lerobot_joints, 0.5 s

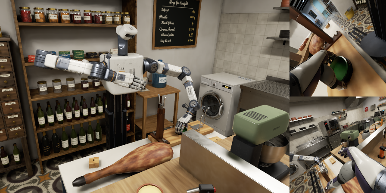R joints 135 62 -130 118 -9 34 170, 429 -91 513, -40 72 -56, 81 57 14, 96, tips 16 -12 123, 21 106 124, 4 106 125, -12 107 121, -28 104 102. L joints -4 76 -34 99 120 -46 -105, 340 366 50, 11 -6 -99, -5 100 -7, 85, tips 15 4 124, 21 -97 125, 4 -96 125, -12 -91 121, -27 -92 108. Torso joints 818. Base. Camera 1429 -593 841, -82 46 -34, 49 87 3
{"right_j1.pos": 135.1, "right_j2.pos": 62.1, "right_j3.pos": -130.1, "right_j4.pos": 118.0, "right_j5.pos": -9.3, "right_j6.pos": 33.9, "right_j7.pos": 169.9, "right_grip.pos": 100, "right_thumb_x.pos": 15.6, "right_thumb_y.pos": -12.1, "right_thumb_z.pos": 122.9, "right_index_x.pos": 21.1, "right_index_y.pos": 105.7, "right_index_z.pos": 123.9, "right_middle_x.pos": 4.1, "right_middle_y.pos": 106.1, "right_middle_z.pos": 125.3, "right_ring_x.pos": -12.4, "right_ring_y.pos": 106.7, "right_ring_z.pos": 121.2, "right_little_x.pos": -27.8, "right_little_y.pos": 104.2, "right_little_z.pos": 102.3, "left_j1.pos": -4.5, "left_j2.pos": 76.4, "left_j3.pos": -34.4, "left_j4.pos": 98.7, "left_j5.pos": 119.7, "left_j6.pos": -45.6, "left_j7.pos": -104.7, "left_grip.pos": 88, "left_thumb_x.pos": 15.0, "left_thumb_y.pos": 3.7, "left_thumb_z.pos": 123.7, "left_index_x.pos": 21.1, "left_index_y.pos": -96.9, "left_index_z.pos": 125.1, "left_middle_x.pos": 3.9, "left_middle_y.pos": -95.5, "left_middle_z.pos": 125.4, "left_ring_x.pos": -12.4, "left_ring_y.pos": -91.1, "left_ring_z.pos": 121.4, "left_little_x.pos": -27.3, "left_little_y.pos": -91.7, "left_little_z.pos": 108.3, "t1.pos": 818.4, "forward.pos": 0.0, "left.pos": 0.0, "turn_left.pos": 0.0}

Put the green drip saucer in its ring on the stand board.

{"right_j1.pos": 135.1, "right_j2.pos": 62.2, "right_j3.pos": -130.1, "right_j4.pos": 118.0, "right_j5.pos": -9.4, "right_j6.pos": 33.9, "right_j7.pos": 169.9, "right_grip.pos": 100, "right_thumb_x.pos": 15.8, "right_thumb_y.pos": -11.4, "right_thumb_z.pos": 123.2, "right_index_x.pos": 21.2, "right_index_y.pos": 105.5, "right_index_z.pos": 124.6, "right_middle_x.pos": 4.3, "right_middle_y.pos": 106.8, "right_middle_z.pos": 124.9, "right_ring_x.pos": -12.3, "right_ring_y.pos": 106.3, "right_ring_z.pos": 121.2, "right_little_x.pos": -27.7, "right_little_y.pos": 103.4, "right_little_z.pos": 102.5, "left_j1.pos": -4.9, "left_j2.pos": 76.3, "left_j3.pos": -34.0, "left_j4.pos": 98.3, "left_j5.pos": 120.9, "left_j6.pos": -46.0, "left_j7.pos": -105.8, "left_grip.pos": 98, "left_thumb_x.pos": 15.1, "left_thumb_y.pos": 9.4, "left_thumb_z.pos": 123.6, "left_index_x.pos": 21.2, "left_index_y.pos": -102.1, "left_index_z.pos": 125.0, "left_middle_x.pos": 3.9, "left_middle_y.pos": -100.4, "left_middle_z.pos": 125.4, "left_ring_x.pos": -12.4, "left_ring_y.pos": -97.2, "left_ring_z.pos": 121.4, "left_little_x.pos": -27.3, "left_little_y.pos": -96.2, "left_little_z.pos": 106.1, "t1.pos": 818.2, "forward.pos": 0.0, "left.pos": 0.1, "turn_left.pos": 0.0}
